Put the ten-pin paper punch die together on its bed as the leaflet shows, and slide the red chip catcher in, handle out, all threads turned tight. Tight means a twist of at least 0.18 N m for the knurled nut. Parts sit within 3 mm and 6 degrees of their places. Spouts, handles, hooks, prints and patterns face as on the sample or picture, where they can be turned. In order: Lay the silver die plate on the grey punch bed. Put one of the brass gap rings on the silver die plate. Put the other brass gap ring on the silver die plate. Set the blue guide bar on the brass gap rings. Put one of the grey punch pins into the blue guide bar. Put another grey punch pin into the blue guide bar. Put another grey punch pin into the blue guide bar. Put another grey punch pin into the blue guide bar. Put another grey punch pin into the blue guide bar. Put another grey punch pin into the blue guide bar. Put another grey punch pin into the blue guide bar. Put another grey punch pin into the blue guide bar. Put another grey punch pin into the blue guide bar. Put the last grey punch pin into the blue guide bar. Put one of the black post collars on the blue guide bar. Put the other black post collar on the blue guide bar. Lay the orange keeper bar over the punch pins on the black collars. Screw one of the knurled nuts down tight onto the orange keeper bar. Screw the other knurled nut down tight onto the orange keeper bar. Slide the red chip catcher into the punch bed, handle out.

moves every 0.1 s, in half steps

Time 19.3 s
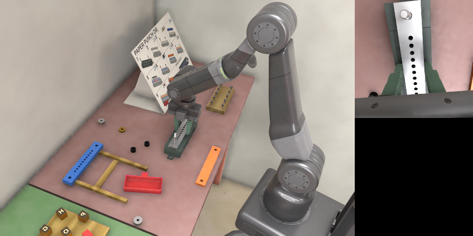C540 R517719488500600500593500464033e561590446

hold
hold
R503502499500500500513
hold
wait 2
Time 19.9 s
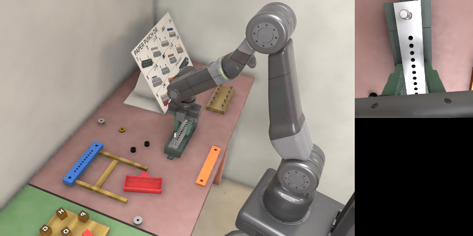C540 R517719488500600500593500464035e561591446

hold
R501498498
R501492498
R500480500
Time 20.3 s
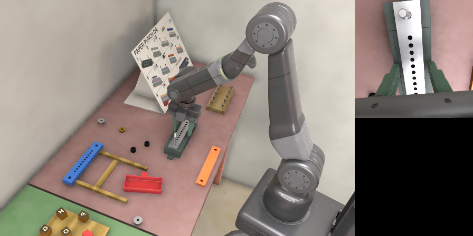C540 R517719488500600500593500464046e561590446

R506476513
R516480540
R523488568500500500492
R530494589
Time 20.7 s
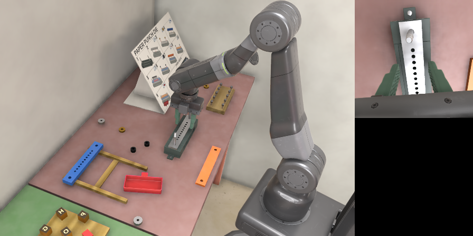C540 R519715495500600500593500464046e564590449

R534500601
R535504604
R535504604
R536504602
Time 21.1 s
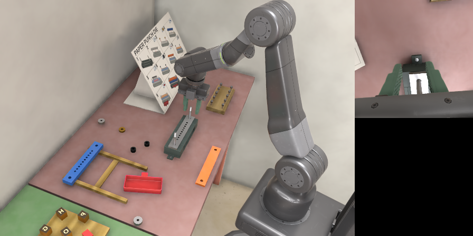C540 R526716518500600499593500464038e563594461

R536506602
R534506601
R534506601
R534508601
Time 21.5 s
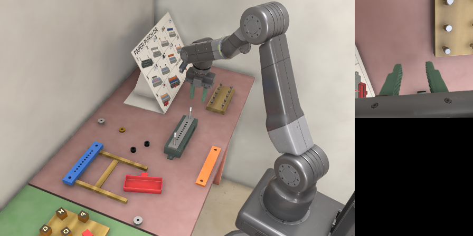C540 R534717540500600499593500464038e564601474

R536508602
R536508602
R534508601
R531508598
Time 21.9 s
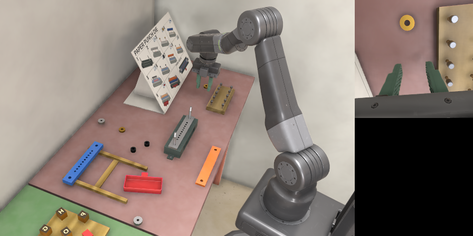C540 R540719560500600499593500464038e565610489

R527506584
R521504559
R511502534
R504498512
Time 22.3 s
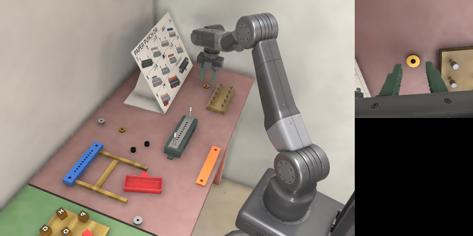C540 R545721576500600500593500464038e566618498

hold
hold
hold
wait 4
R499506496
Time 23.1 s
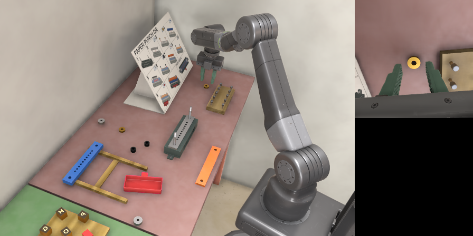C540 R545721577500600500593500464038e566618498

R498516495
R498526495
R500530494
R501524496
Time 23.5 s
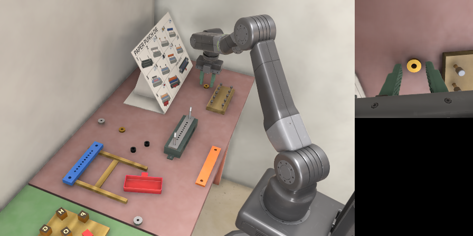C540 R545726576500600500593500464038e565620499

R501512498
R501504498
hold
R499498497500500500462
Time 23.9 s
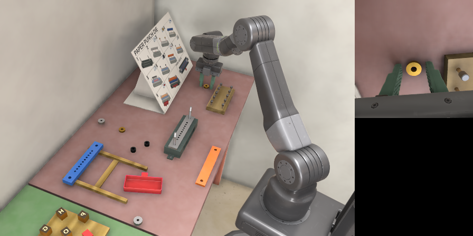C540 R545728576500600500593500464038e565621500

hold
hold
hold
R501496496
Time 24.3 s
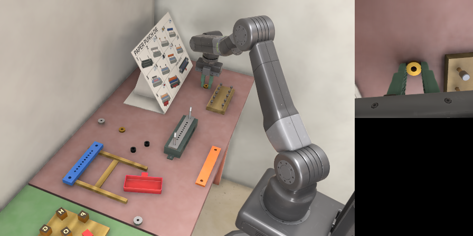C540 R545728576500600500593500464023e565621500

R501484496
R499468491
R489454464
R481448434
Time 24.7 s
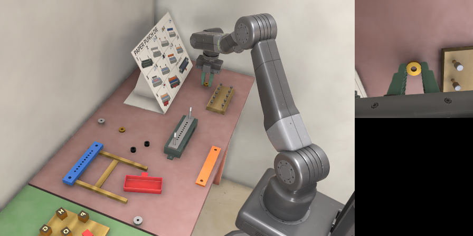C540 R544723573500600500593500464023e566617496

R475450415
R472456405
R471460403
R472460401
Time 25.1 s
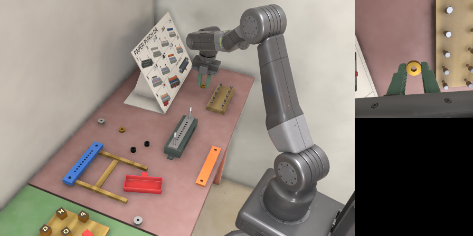C540 R538713554500600500593500464023e566604481

R472462401
R470464400
R470466400
R470466400
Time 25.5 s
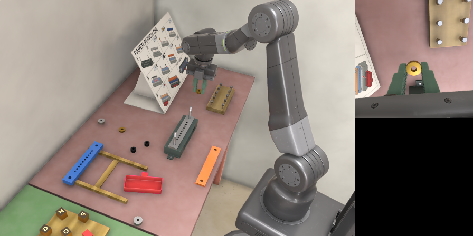C540 R532706533500600500593500464023e568594465

R471468398
R472472401
R473478410
R478488424
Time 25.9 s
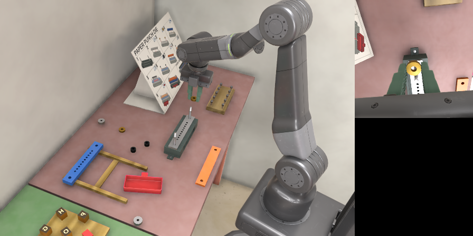C540 R526700512500600500593500464023e571588451

R487502453
R495514479
R498512495
R501504498
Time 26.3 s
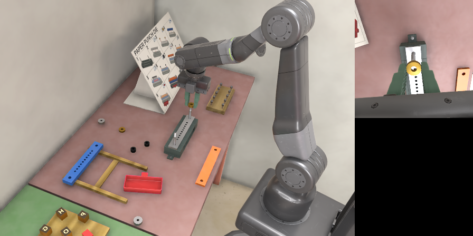C540 R524702506500600500593500464023e571587449

hold
hold
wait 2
R502500501
hold
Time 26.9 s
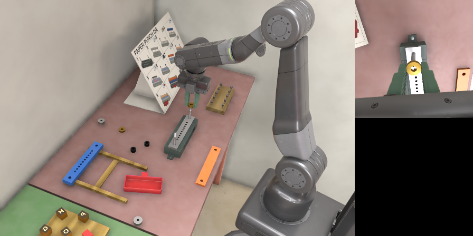C540 R524702506500600500593500464023e571588449

hold
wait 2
R501502498
R501506498
R501510498
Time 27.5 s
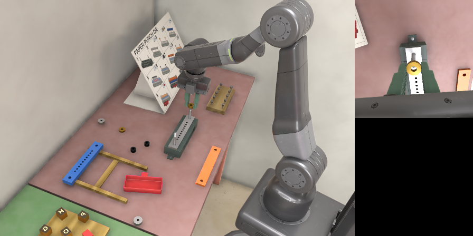C540 R524703506500600500593500464023e570588449

R502510501
R503510499
R503510499
R501510498
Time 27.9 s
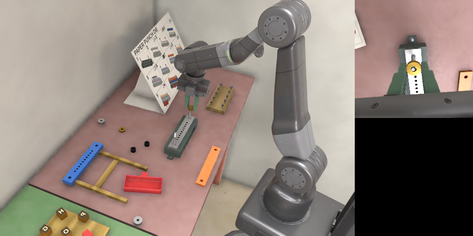C540 R524705506500600500593500464023e569588450

R501510498
R501510498
R501510498
R503510499
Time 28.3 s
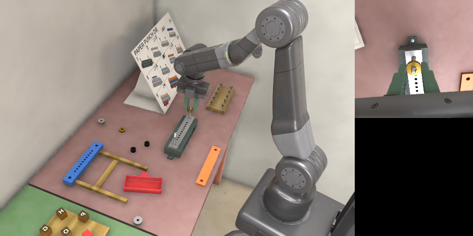C540 R524708506500600500593500464023e568589451

R503510499
R503510499
R501512498
R501512498
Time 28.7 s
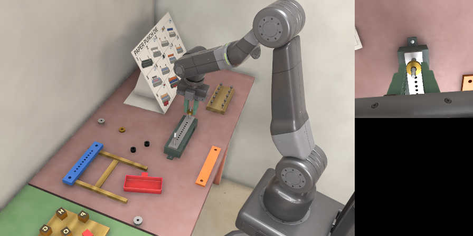C540 R524711506500600500593500464023e567590452

R503510499
R503508499
R501510498
R501510498
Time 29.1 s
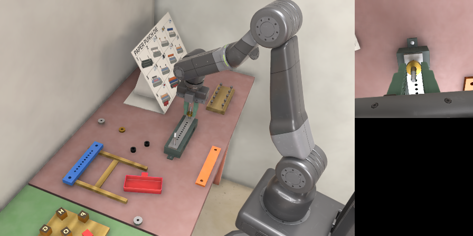C540 R524713506500600500593500464023e565591453

R503510499
R503510499
R501510498
R501510498
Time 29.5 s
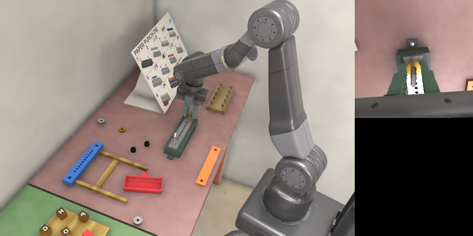C540 R524715506500600500593500464023e564591454

R503510499
R503510499
R503508499
R501504498
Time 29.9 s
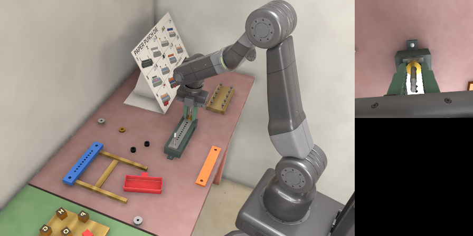C540 R524717506500600500593500464023e563592455

hold
hold
R503502499500500500516
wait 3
R501500498
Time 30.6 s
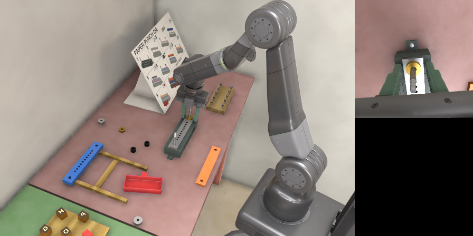C540 R524718506500600500593500464039e563592455

hold
R501492498
R500480500
R500458500
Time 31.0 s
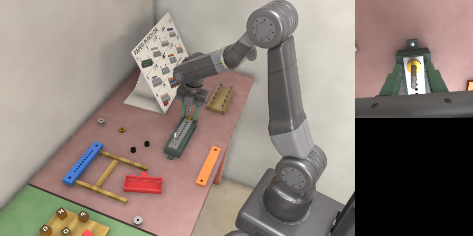C540 R524715506500600500593500464039e564592454

R501430498
R497410497
R482404496
R462418493
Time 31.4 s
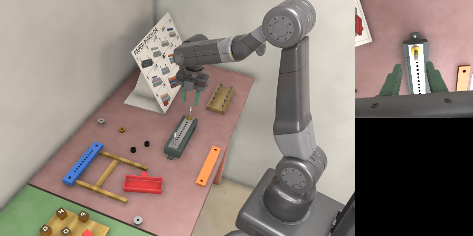C540 R521697506500600500593500464039e571587448

R436452488
R416488485
R407518482
R405534481
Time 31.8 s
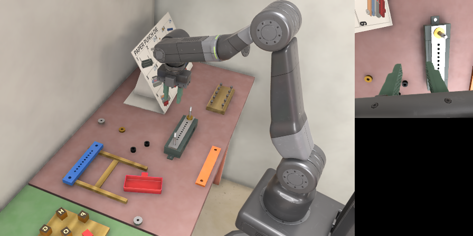C540 R503695502501600500593499464039e564590448

R409544482
R411546483
R412548484
R412550484
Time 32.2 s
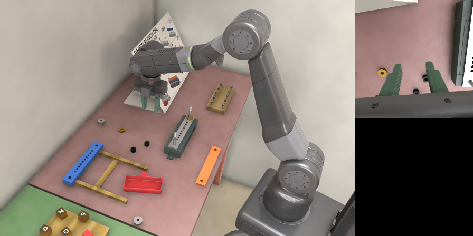C540 R484706499501600500593499464039e548598450

R412552484
R415552482
R421550484
R431544486
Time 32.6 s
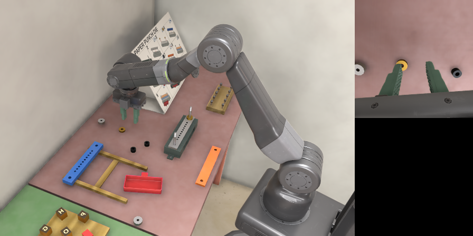C540 R466717496501600500593499464039e534610452

R450532491
R470518494
R488506498
hold
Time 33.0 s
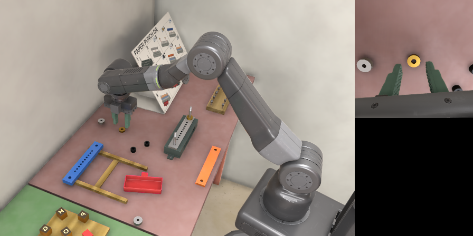C540 R460721494500600500593500464039e528616452

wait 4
R504498501
hold
hold
hold
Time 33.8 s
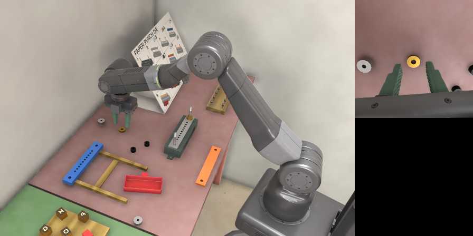C540 R460721495500600500593500464039e528615452

R503506499
R503516499
R503528499
R500532500
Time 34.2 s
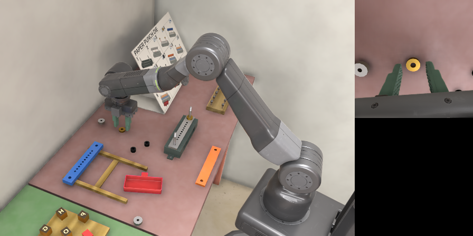C540 R460725494501600500593499464039e527617452

R500524500
R502514501
hold
hold
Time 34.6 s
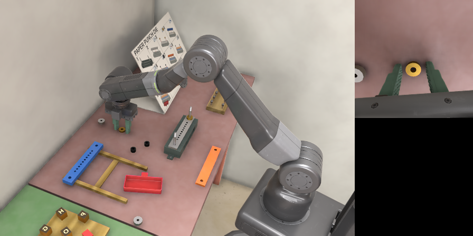C540 R460728495500600500593500464039e525619453

R500498500499500502461
hold
R503498499
hold
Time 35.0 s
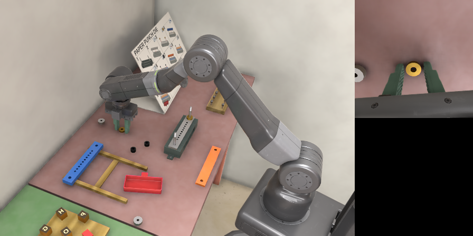C540 R460728494500600500593500464023e525618453

hold
hold
R502496501
R502484501
R508470496
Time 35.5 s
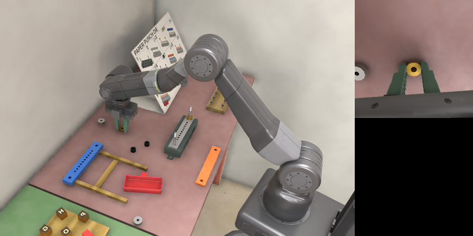C540 R460726495500600500593500464023e526618453

R529456485
R552446474
R570444465
R580448461501500498500
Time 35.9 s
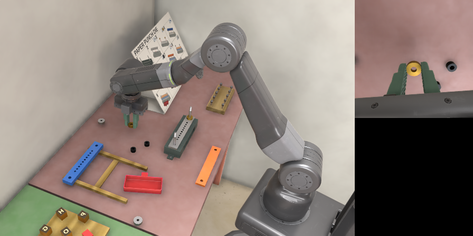C540 R471716489499600500593501464023e535607448

R583452458
R586454456
R586456456
R588458457
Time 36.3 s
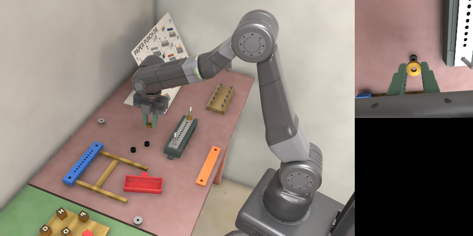C540 R489706480500600500593500464023e551594441

R588460455
R586464454
R578474460
R565486468
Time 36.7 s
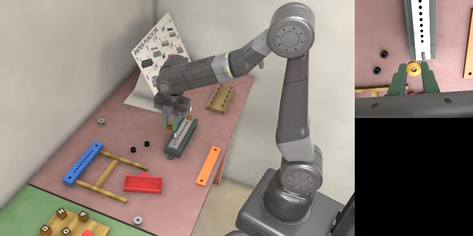C540 R505700472500600500593500464023e569586434

R538502482
R515514493
R503514499
hold
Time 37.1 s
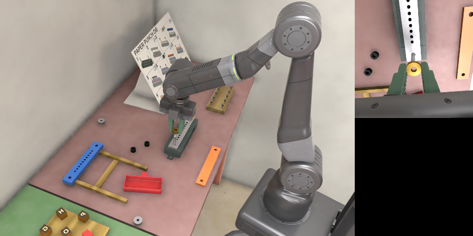C540 R510702469500600500593500464023e572584433

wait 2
R500500500
R500504500
R500506500
R501508498
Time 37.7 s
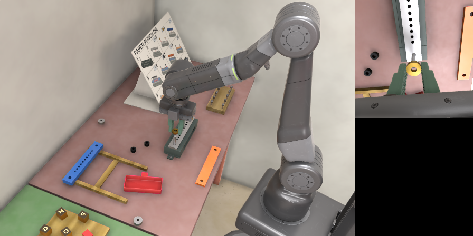C540 R510702469500600500593500464023e571585433

R503510499
R502512501
R500510500
R500510500
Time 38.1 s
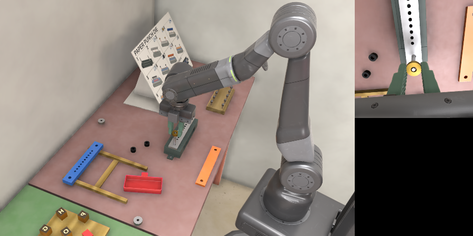C540 R510705469500600500593500464023e569585434

R503510499
R503510499
R502510501
R502512501
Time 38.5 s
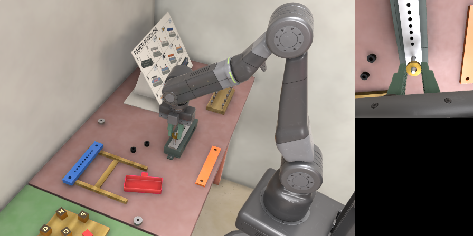C540 R510708469500600500593500464023e568586434

R502512501
R501510498
R501510498
R503510499
